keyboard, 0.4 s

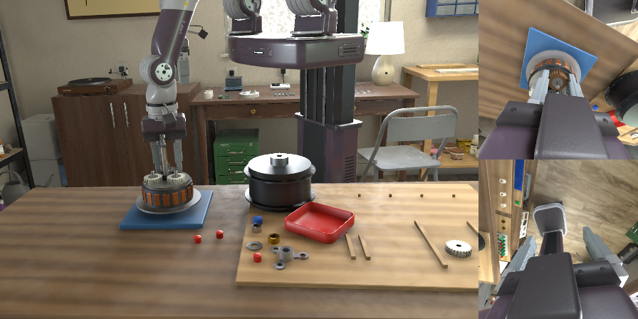R -196 165 1292, 0 100 0, -45 0 89, 94. L -178 317 893, 1 100 1, 99 -1 14, 36. Base. Camera 412, -1 32 95, 100 4 0

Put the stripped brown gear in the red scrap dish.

L> r19 w1 x36
